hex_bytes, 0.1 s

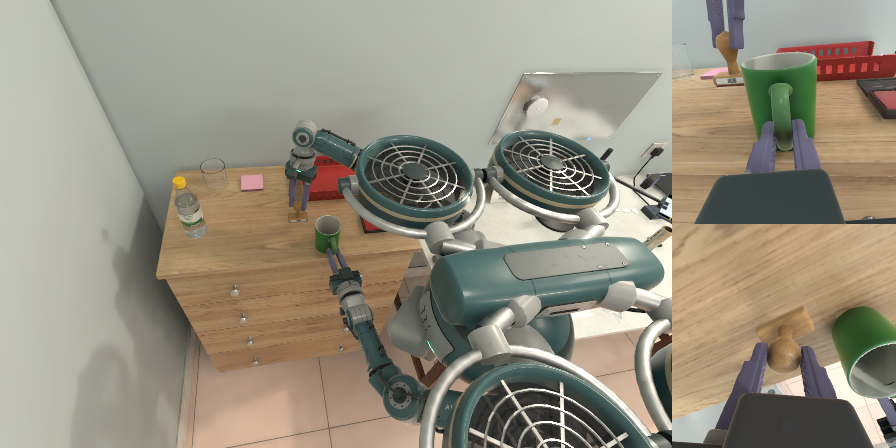R -58 737 711, -7 98 -17, 93 0 -37, 30. L 53 806 591, -28 14 95, 96 0 28, 14. Camera 1800, 6 75 66, 100 -8 0

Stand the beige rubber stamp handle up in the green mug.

7EE85A72883B7F8918FFF800800800800800800FFB
